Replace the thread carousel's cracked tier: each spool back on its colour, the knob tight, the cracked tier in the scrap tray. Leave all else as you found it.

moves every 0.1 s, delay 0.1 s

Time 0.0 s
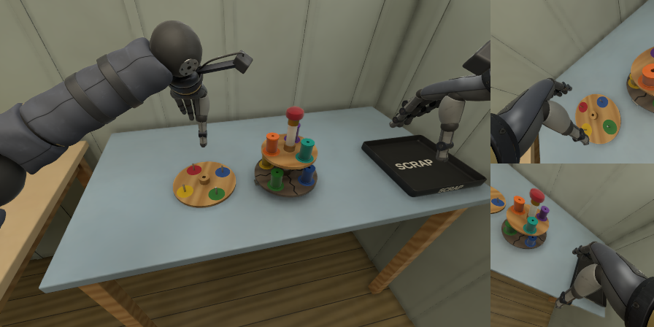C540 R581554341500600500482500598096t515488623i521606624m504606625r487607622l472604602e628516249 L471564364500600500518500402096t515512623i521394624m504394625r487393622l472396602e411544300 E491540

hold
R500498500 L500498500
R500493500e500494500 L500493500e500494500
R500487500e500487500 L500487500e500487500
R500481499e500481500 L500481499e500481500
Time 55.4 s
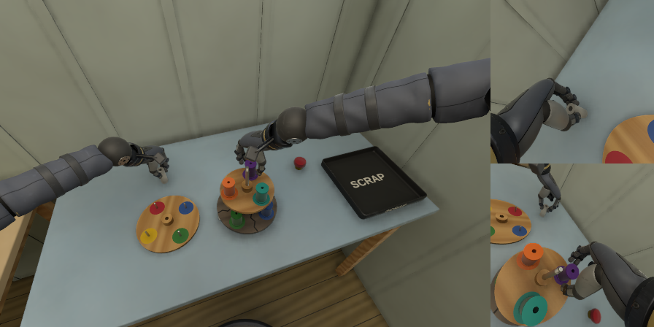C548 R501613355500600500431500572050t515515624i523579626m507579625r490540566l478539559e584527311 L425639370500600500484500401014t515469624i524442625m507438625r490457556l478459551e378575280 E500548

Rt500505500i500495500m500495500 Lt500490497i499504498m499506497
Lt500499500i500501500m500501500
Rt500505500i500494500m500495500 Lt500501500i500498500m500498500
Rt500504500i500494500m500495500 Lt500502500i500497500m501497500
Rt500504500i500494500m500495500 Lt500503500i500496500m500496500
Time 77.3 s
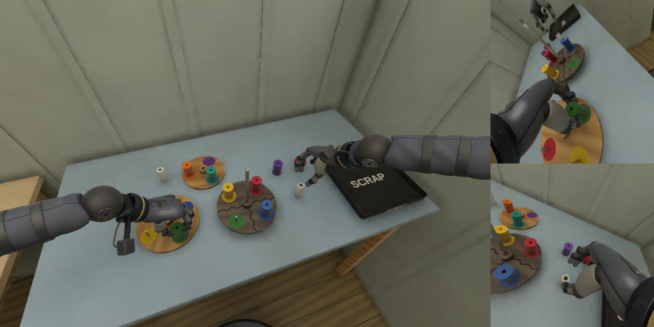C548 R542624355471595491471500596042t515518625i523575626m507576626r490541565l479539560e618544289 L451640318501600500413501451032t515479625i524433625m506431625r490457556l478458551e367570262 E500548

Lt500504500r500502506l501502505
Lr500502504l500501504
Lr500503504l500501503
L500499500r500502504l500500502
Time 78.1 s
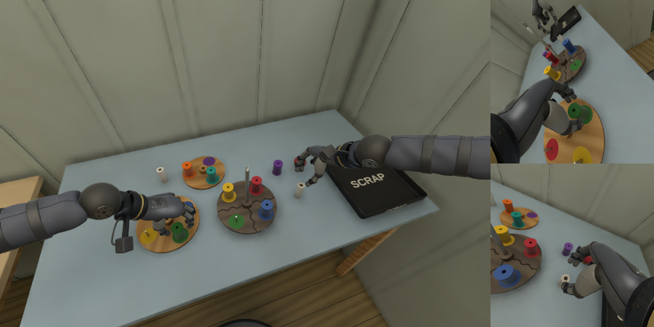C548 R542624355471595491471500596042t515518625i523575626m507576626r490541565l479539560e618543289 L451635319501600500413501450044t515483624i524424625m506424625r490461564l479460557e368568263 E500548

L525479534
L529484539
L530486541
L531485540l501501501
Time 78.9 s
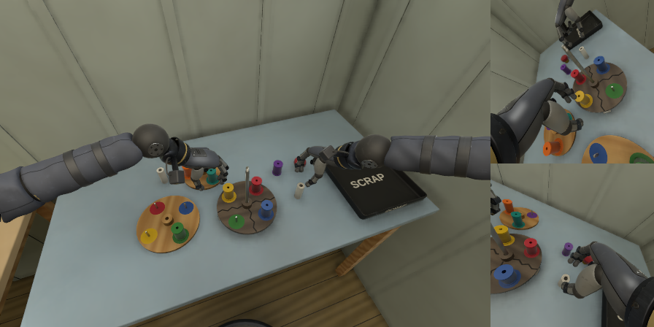C548 R542625355471595491471500596042t515518625i523575626m507576626r490541565l479539560e618544289 L477621348500600499413500451044t515483624i524424625m506424625r490460566l479461560e392573295 E500548

L549486513
L548488512501499500500
L544498510
L537512509501500500500
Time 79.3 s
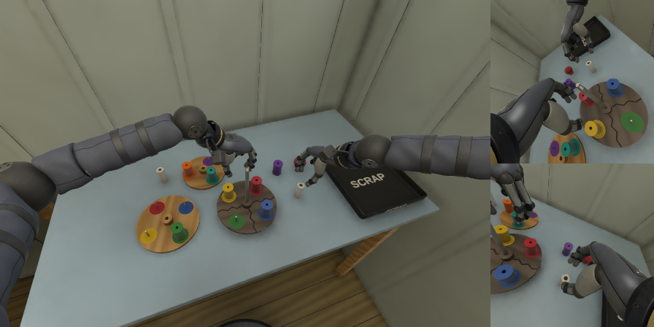C548 R542624355471595491471500596042t515518625i523575626m507576626r490541565l479539560e618544289 L497615355500600499413500450044t515483624i524424625m506424625r490460566l479461560e408572306 E500548

L523530506
L510543502
L502542500
L499531500
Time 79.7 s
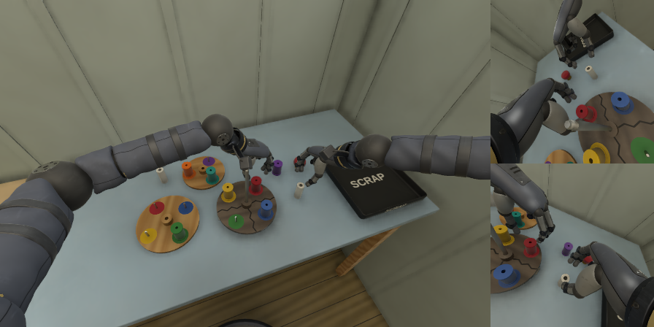C548 R542624355471595491471500596042t515518625i523575626m507576626r490541565l479539560e618544289 L506629357500600499413499450044t515483624i524424625m506424625r490460566l479461560e415580306 E500548

L499517499e501505498
hold
hold
hold
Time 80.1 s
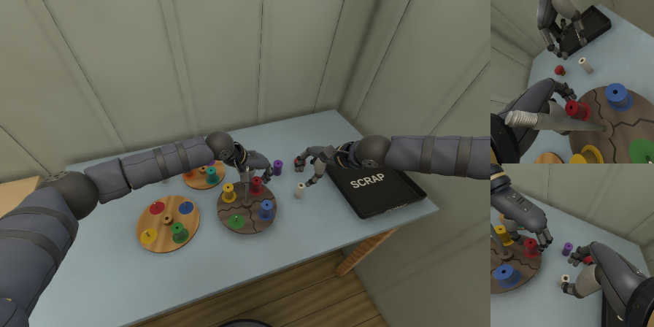C548 R542624355471595491471500596042t515518625i523575626m507576626r490541565l479539560e618544289 L506635357500600500413500450044t515483624i524424625m506424625r490460566l479461560e416581306 E500548

Lt500496500i500504500m500503500
L500500500t500495500i500505500m500505500
Lt500495500i500505500
Lt500495500i500505500m500505500
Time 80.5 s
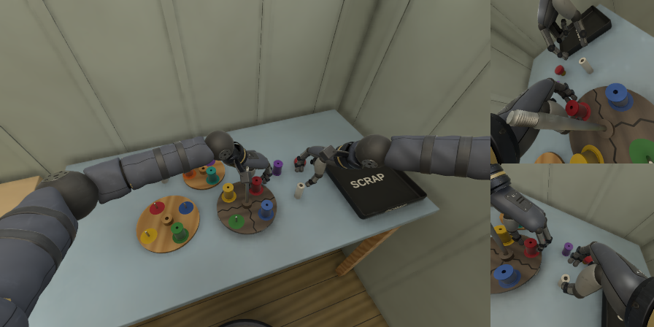C548 R542624355471595491471500596042t515518625i523575626m507576626r490541565l479539560e618544289 L506635357500600500413500450034t515478625i524429625m506428625r490460566l479461560e416581306 E500548

Lt500496500i500505500m500505500
Lt500496500i500505500m500505500
Lt499500500i500505500m500505500
Lt500496499i499502499m500501499
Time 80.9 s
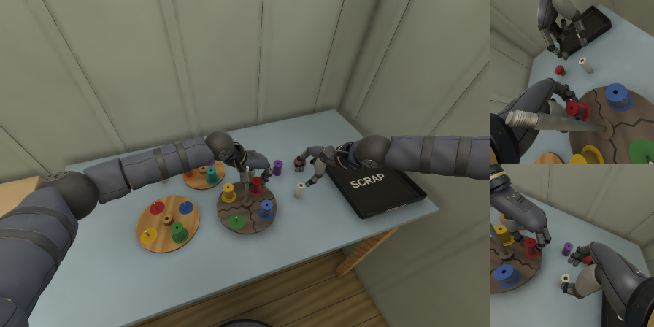C548 R542624355471595491471500596042t515518625i523575626m507576626r490541565l479539560e618544289 L506635357500600500413500450029t515476625i524433626m506432626r490460566l479461560e416581306 E500548

Lt501487497i499505498m500504498r500500498l500499498
Lt502479494i499508498m500507497r500500497l500500497
L500499500t502478494i499510498m500509497l501500497
L500493500t501482495i499509498r500500497l501500497
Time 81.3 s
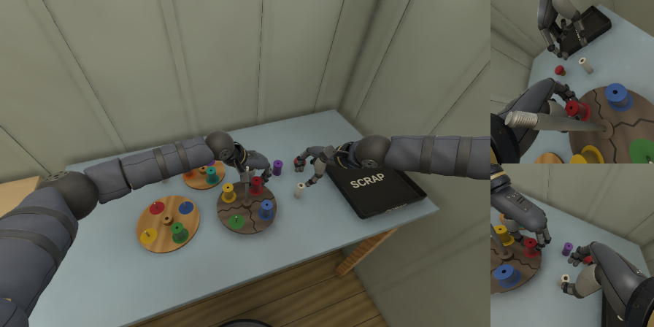C548 R542624355471595491471500596042t515518625i523575626m507576626r490541565l479539560e618544289 L506635357500600500413500450026t515474624i524433626m506432625r490460563l479461557e416581306 E500548

L500484500r500500497
L499470500i498509497l500500498
L497460500r500500497l500500498
L488459498
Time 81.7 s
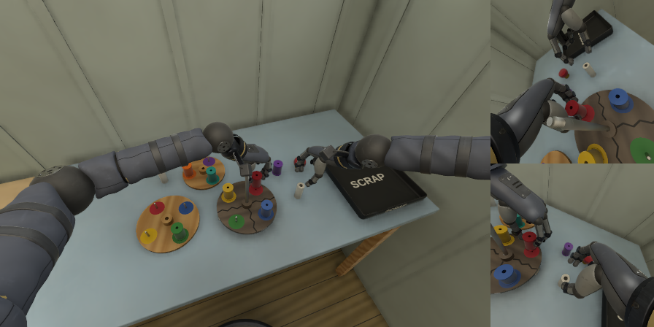C548 R542624355471595491471500596042t515518625i523575626m507576626r490541565l479539560e618544289 L506624357500600500413500450026t515474624i524434625m507432625r490460560l479461554e414576307 E500548

L475467495t502482495r500499497l500499498
L461482492
L452496491t502480494i499510497m499510496l500499498e460493481
L448505490t502479494r499499499l500499499
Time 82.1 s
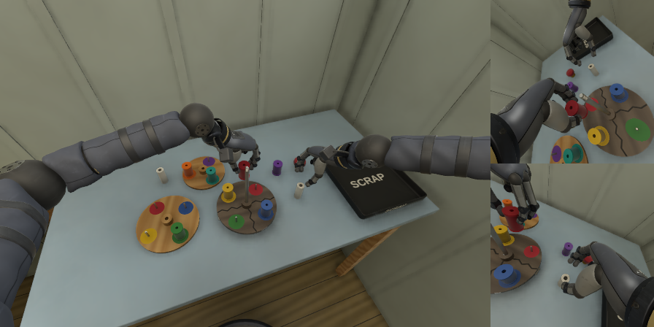C548 R542624355471595491471500596042t515518625i523575626m507576626r490541565l479539560e618544289 L488616353500600500413500450026t515474624i524434625m506432625r490459557l479459552e401572302 E500548

L449506490l500499499
L449507490i498510497m500510497r500498499l500499499
L449507491
L449507491
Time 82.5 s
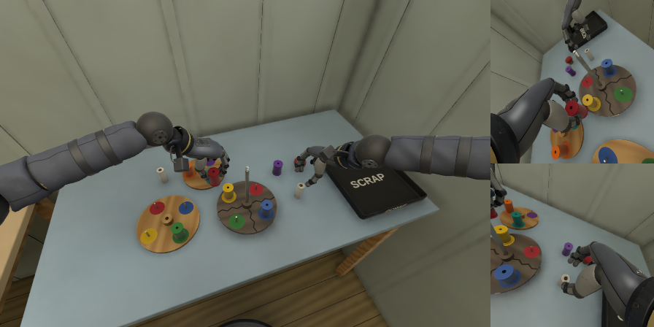C548 R542624355471595491471500596042t515518625i523575626m507576626r490541565l479539560e618544289 L469618349500600500413500450026t515474624i524434625m506432625r490458556l478458551e385571290 E500548

L449507490
L448507490
L449506491e475489468
L449507490e478489468
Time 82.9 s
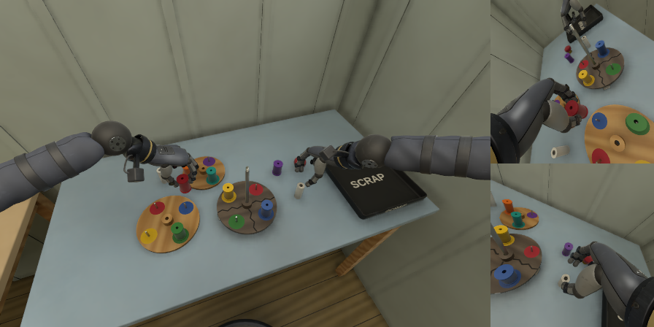C548 R542624355471595491471500596042t515518625i523575626m507576626r490541565l479539560e618544289 L447621345500600500413500450026t515474624i524434625m506433625r490457556l478458551e373568275 E500548

L450508491e482490470
L456515492
L465522494
L480521496
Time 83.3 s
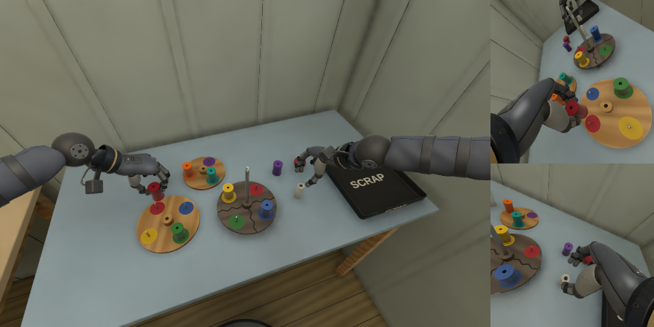C548 R542625355471595491471500596042t515518625i523575626m507576626r490541565l479539560e618544289 L428628341500600500413500450026t515474624i524434625m506433625r490457556l478458551e367566264 E500548

L493515499
L500507500
hold
hold
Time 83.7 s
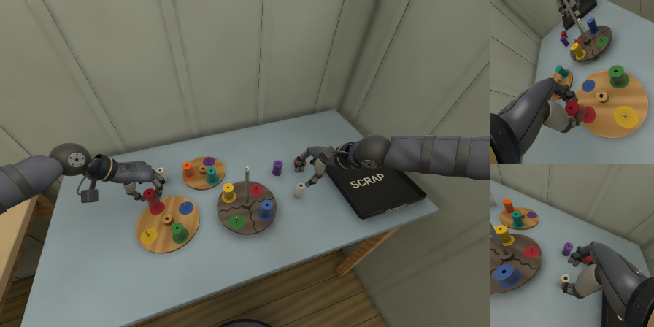C548 R542625355471595491471500596042t515518625i523575626m507576626r490541565l479539560e618544289 L426632341500600500413500450026t515474624i524434625m506433625r490457556l478458551e367567264 E500548

hold
L499501500
L499503500501500500500
L500504499
L500505499
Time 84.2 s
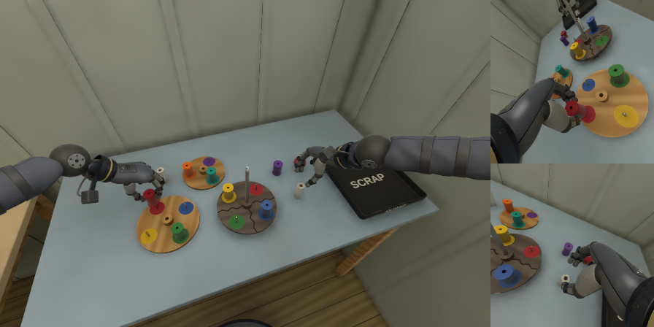C548 R542625355471595491471500596042t515518625i523575626m507576626r490541565l479539560e618544289 L426633341500600501413500450026t515474624i524434625m506433625r490457556l478458551e367567263 E500548

L500506500
L500506500
L500505500
L500505500
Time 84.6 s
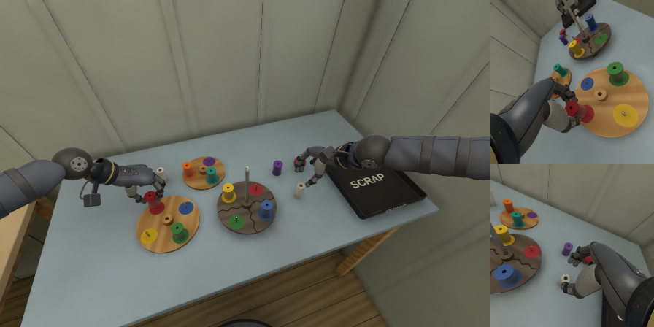C548 R542625355471595491471500596042t515518625i523575626m507576626r490541565l479539560e618544289 L426635341500600501413501450026t515474624i524434625m506433625r490457556l478458551e367568263 E500548

L500505500
L500505500
L500505500
L500506500
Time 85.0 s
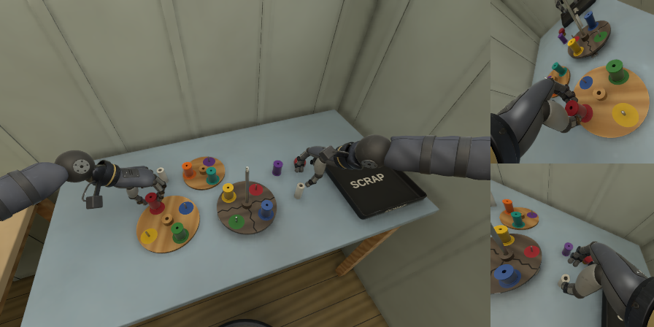C548 R542625355471595491471500596042t515518625i523575626m507576626r490541565l479539560e618544289 L426637341500600501413500450026t515474624i524434625m506433625r490457556l478458551e368569264 E500548

L500506500
L500506500
L500505500
L500505499
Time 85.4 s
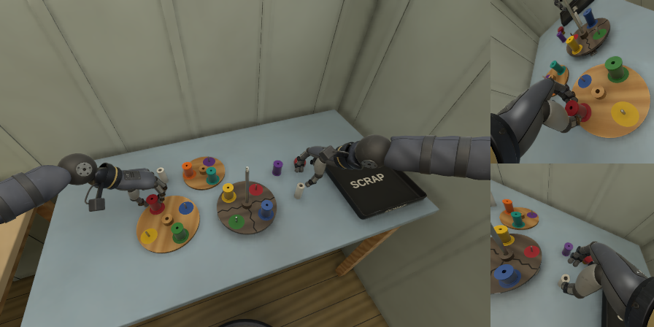C548 R542625355471595491471500596042t515518625i523575626m507576626r490541565l479539560e618544289 L426640341500600501413501450026t515474624i524434625m506433625r490457556l478458551e368570264 E500548

hold
L500501500
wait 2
Lt502483495i499508498m500508497
Lt501494499i499503499m500503499
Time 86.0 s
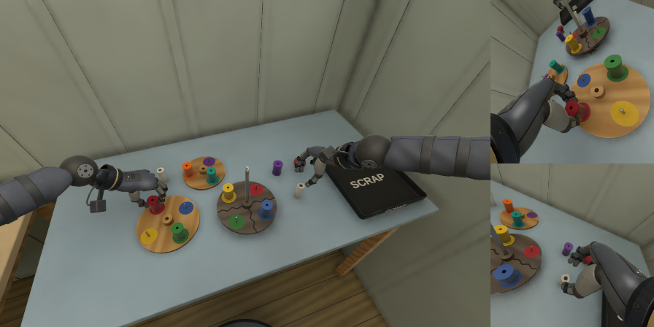C548 R542625355471595491471500596042t515518625i523575626m507576626r490541565l479539560e618544289 L426641341500600501413500450026t515474624i524434625m506432625r490457556l478458551e368570264 E500548

Lt500501500i500499500m500499500
Lt500502500i500498500m500498500
Lt500503500i500497500m500497500
Lt500504500i500496500m500496500
Lt500506500i500493500m500493500r500502503l500501501
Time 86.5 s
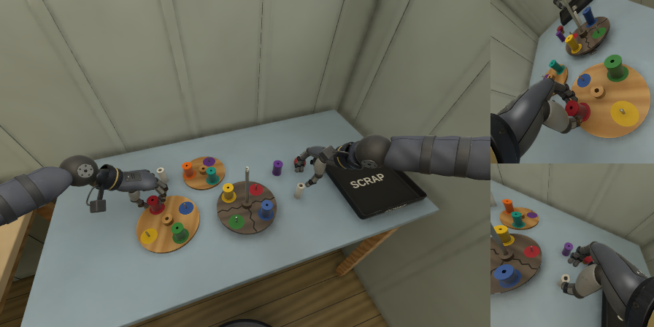C548 R542625355471595491471500596042t515518625i523575626m507576626r490541565l479539560e618544289 L426641341500600501413500450032t515477624i524431625m506430625r490457556l478458551e368570264 E500548

Lm500495500r500502506l501502505
Lr500502506l500501504
Lr500500503l501501506
L500499500r500500502
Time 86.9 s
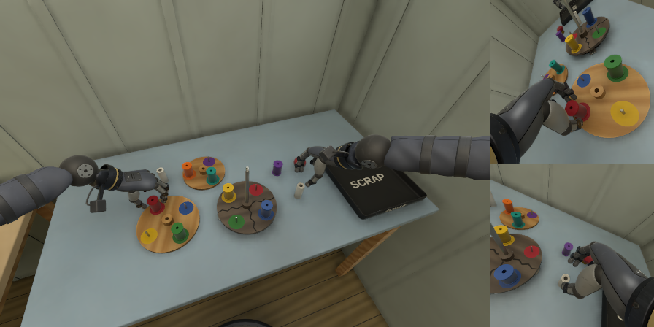C548 R542625355471595491471500596042t515518625i523575626m507576626r490541565l479539560e618544289 L426641341500600501413500450043t515482624i524424625m506424625r491460562l478460555e368570264 E500548

L501491500r500500502l500501504
L503481500l500500502
L516476502r500500502l500500501
L531477504r500500502
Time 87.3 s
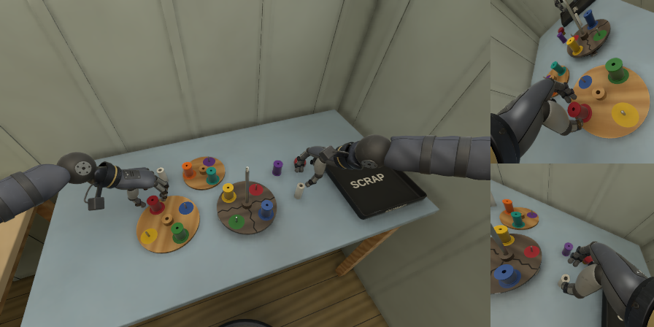C548 R542625355471595491471500596042t515518625i523575626m507576626r490541565l479539560e618544289 L427636341500600501413500450043t515482624i524424625m506424625r491460564l479461559e368568265 E500548

L544482506e511502523
L550487508e515504528
L552489508e519506531
L552490507
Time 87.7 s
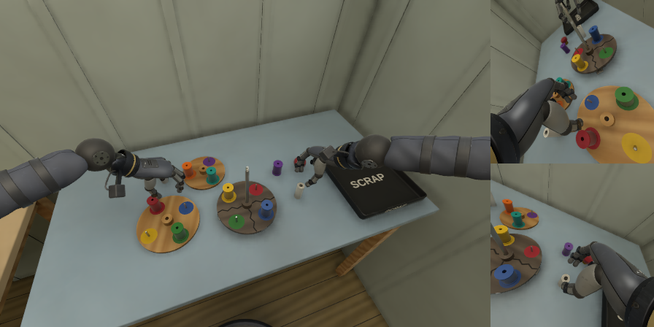C548 R542625355471595491471500596042t515518625i523575626m507576626r490541565l479539560e618544289 L446628344500600501413500450043t515482624i524424625m506424625r491460566l479461559e374570276 E500548

L552490506
L552490507
L552492508500500500500
L551495507
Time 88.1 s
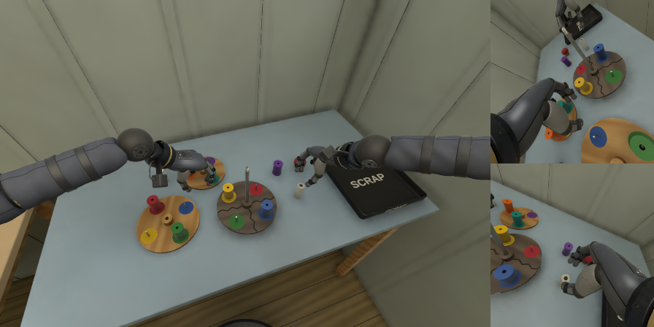C548 R542624355471595491471500596042t515518625i523575626m507576626r490541565l479539560e618544289 L468624347500600501413500450043t515482624i524424625m506424625r491460566l479461559e386574290 E500548

L541508505
L528522503e522511513
L513529501
L503526501
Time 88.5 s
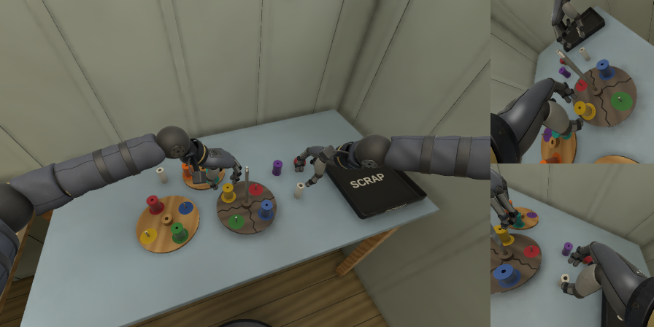C548 R542625355471595491471500596042t515518625i523575626m507576626r490541565l479539560e618544289 L484630349500600500413500450044t515482624i524424625m506424625r491460566l479461559e395578296 E500548

L500517500
L500506500
hold
hold
